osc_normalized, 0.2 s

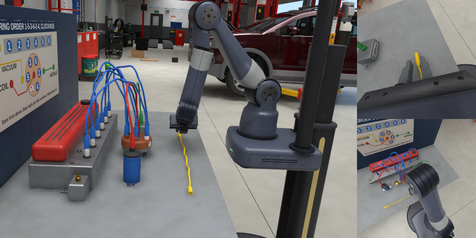R 354 -124 866, 2 -81 -59, -100 -4 1, 21. Base. Camera 456 1227 1293, -6 -96 -27, -100 5 6

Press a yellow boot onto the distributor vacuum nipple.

[0.009, -0.105, -0.083, -0.001, 0.001, -0.005, 0.62, 0.000, 0.000, 0.000]
